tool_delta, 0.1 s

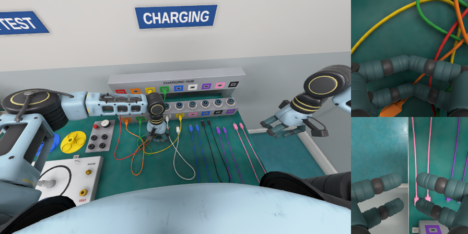R 380 413 186, 2 98 -20, -99 0 -10, 14, tips 19 -15 109, 19 15 109, -19 15 109, -19 -15 109. L -88 555 222, -6 97 -24, -98 0 22, 0, tips 19 3 109, 19 -6 110, -19 0 107, -19 10 107. Base. Head -6 57. Camera 1332, 0 84 54, 100 0 0

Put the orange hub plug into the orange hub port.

R500500500500500500501t500500500i500500500m500500500r500500500 L502499500500500500501t500485485i500521476m500516482r500482484 B500500500
